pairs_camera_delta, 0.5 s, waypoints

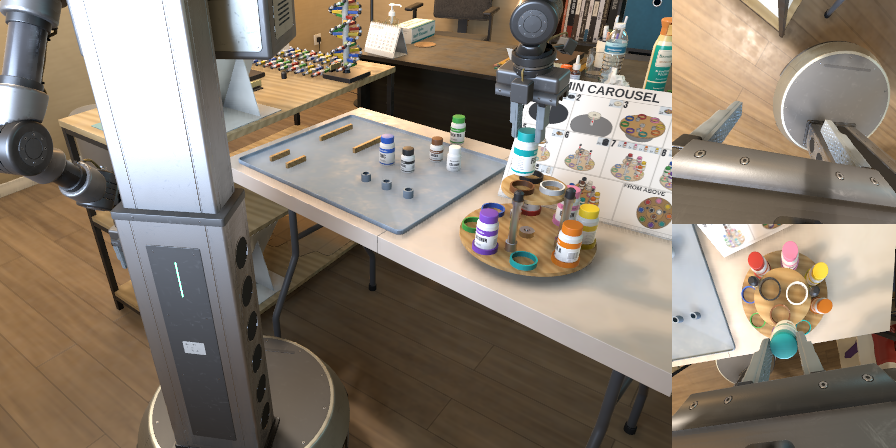R 346 -165 992, 15 78 61, 73 33 -60, 34. L -480 106 1392, 7 81 58, 95 11 -28, 110. Base. Camera 1373, -3 -86 -51

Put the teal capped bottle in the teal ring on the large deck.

R: position x=+6 y=+113 z=-3 rotation rx=-0.2 ry=-0.8 rz=-0.7 grip=-6 | L: position x=+0 y=+0 z=+0 | base forward=+0 left=+0 turn_left=+0.0
